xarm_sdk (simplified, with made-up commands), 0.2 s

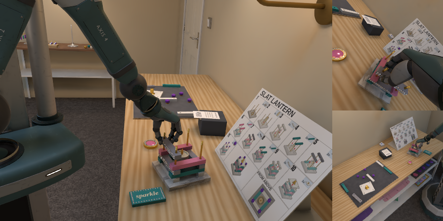R 160 462 121, -4 4 -100, 32 95 2, 17, tips 16 31 125, 22 63 125, 5 63 125. Base. Camera 707 -53 545, -67 63 -39, 67 74 5
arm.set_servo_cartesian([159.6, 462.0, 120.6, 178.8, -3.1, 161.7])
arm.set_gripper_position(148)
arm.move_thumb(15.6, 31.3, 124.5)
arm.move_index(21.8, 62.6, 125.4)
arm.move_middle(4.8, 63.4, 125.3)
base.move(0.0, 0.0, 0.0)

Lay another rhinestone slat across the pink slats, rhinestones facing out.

arm.set_servo_cartesian([159.6, 462.2, 116.4, 178.8, -3.2, 161.7])
arm.set_gripper_position(15)
arm.move_thumb(17.9, 50.4, 118.4)
arm.move_index(20.8, 50.5, 121.5)
arm.move_middle(4.1, 56.9, 123.3)
